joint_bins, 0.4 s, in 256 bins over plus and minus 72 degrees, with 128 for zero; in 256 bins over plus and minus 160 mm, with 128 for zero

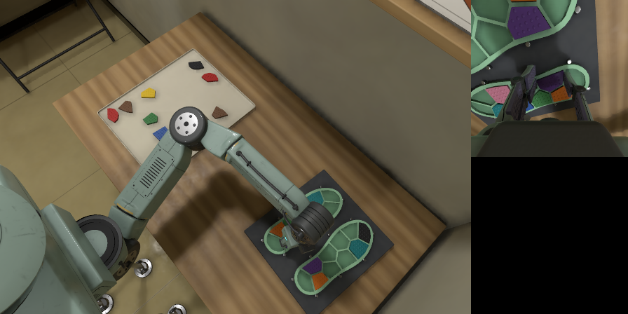R joints -19 106 85 106 -107 -91 26, 613 -278 38, 0 0 -100, -92 40 0, 50. Torso joints 568. Base. Camera 393 -278 962, 27 30 -91, 75 -66 0

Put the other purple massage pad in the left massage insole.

128 128 128 128 128 128 129 138 128 128 128 128
